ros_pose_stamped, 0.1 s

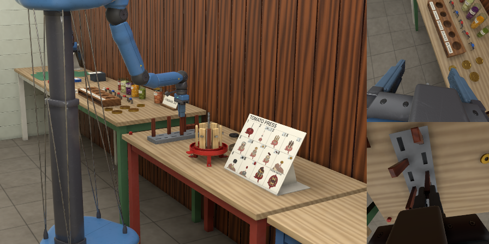R 535 -294 909, 0 0 -100, -43 -90 0, 11. L 460 512 1196, 53 41 -74, 62 -79 0, 94. Base. Camera -2069 -2100 1673, 80 55 -25, 57 -82 0
right_pose: {position: {x: 0.5347, y: -0.2937, z: 0.9093}, orientation: {x: 0.976, y: -0.218, z: -0.001, w: 0.000}}
right_gripper: {position: 0.0108}
left_pose: {position: {x: 0.4604, y: 0.5120, z: 1.1955}, orientation: {x: -0.883, y: -0.303, z: -0.338, w: 0.118}}
left_gripper: {position: 0.0940}
base: {forward: 0.0000, left: 0.0000, turn_left: 0.000}

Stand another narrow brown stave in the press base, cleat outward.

right_pose: {position: {x: 0.5312, y: -0.3024, z: 0.9308}, orientation: {x: 0.977, y: -0.214, z: -0.001, w: 0.000}}
right_gripper: {position: 0.0000}
left_pose: {position: {x: 0.4601, y: 0.5122, z: 1.1956}, orientation: {x: -0.883, y: -0.303, z: -0.338, w: 0.117}}
base: {forward: 0.0001, left: 0.0001, turn_left: 0.000}
